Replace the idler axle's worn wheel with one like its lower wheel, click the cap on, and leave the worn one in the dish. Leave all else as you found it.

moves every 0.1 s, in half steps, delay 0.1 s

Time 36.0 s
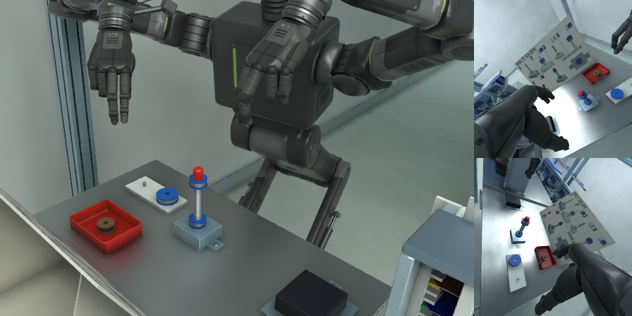C530 R448601473500600496508496400096t515488623i524605624m507606625r490540566l478539560e401573562 L514582438502600502565497576091t515506624i524400625m507400626r490460565l478460558e604556471

Ll500500501
Li500498499l500501501
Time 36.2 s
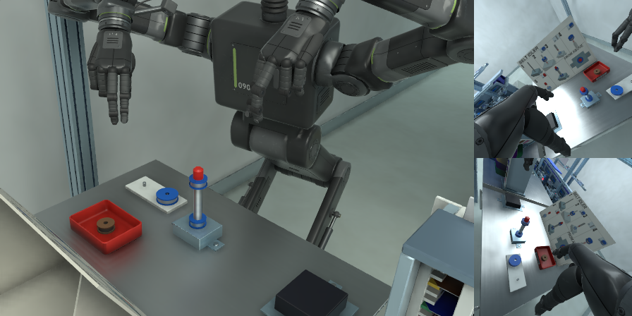C530 R448601473500600496508496400096t515488623i524605624m507606625r490540566l478539560e401573562 L518580438502600502565497576096t515512623i524396625m507394626r490460566l479460559e606557472

hold
hold
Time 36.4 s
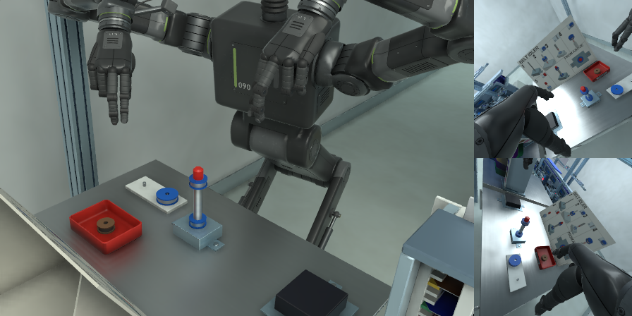C530 R448601473500600496508496400096t515488623i524605624m507606625r490540566l478539560e401573562 L519580438502600502565497576096t515512623i524397625m507393626r490460566l478461559e606557472

L501498504
hold
